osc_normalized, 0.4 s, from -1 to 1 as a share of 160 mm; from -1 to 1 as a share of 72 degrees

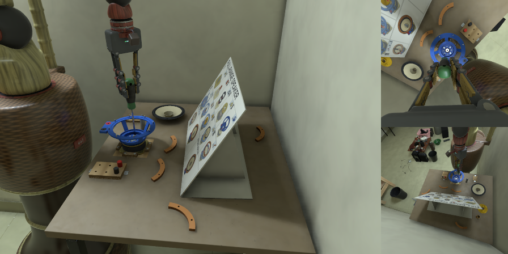R 395 52 210, 0 1 -100, -61 -79 0, 31. Camera 828 -681 539, -26 83 -49, 95 30 -1

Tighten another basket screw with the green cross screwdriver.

[-0.003, -0.007, 0.000, -0.001, 0.004, -0.715, 0.67]
